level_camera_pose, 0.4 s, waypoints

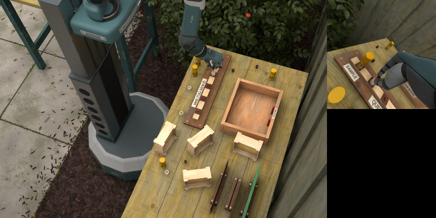R 110 1584 1089, 0 100 1, 99 0 -13, 2, tips 15 34 124, 16 58 126, 6 44 72. Camera 1662, -7 87 48, 100 8 0
R527896522500600501599500487002t500500500i500500500m500500500

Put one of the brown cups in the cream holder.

R528898521500600501599500487000t500502499i500498500
